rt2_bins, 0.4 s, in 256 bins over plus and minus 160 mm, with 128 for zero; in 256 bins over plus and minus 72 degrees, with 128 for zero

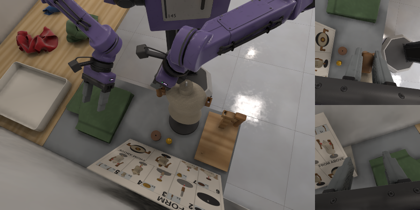R 532 -327 1038, 67 -37 -65, -49 -87 0, 58. L 478 -104 1079, -16 -45 -88, -94 35 -1, 23. Base. Camera 757 -38 1559, -38 -12 -92, -3 99 -12

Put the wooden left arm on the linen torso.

0 128 128 128 128 128 128 99 128 128 122 128 128 128 254 128 128 128
